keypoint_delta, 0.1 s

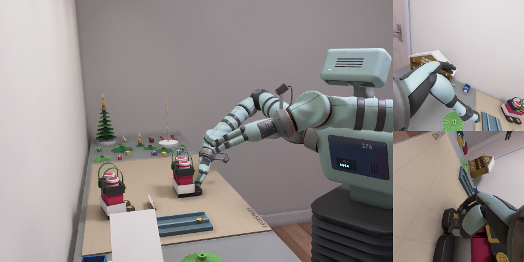R -12 508 1420, -38 92 -9, -11 -15 -98, 9, tips 14 24 91, 15 53 92, 5 38 54. L 69 210 893, -66 46 59, 66 -2 75, 81, tips 13 20 98, 18 -99 98, 3 -99 100. Base. Camera 539, -1 20 98, 100 3 0

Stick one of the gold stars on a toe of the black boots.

R499504500499499496500501504t500501499i500497498m500500501 L501500500499499500499499500t500501501m500500499 B500500500
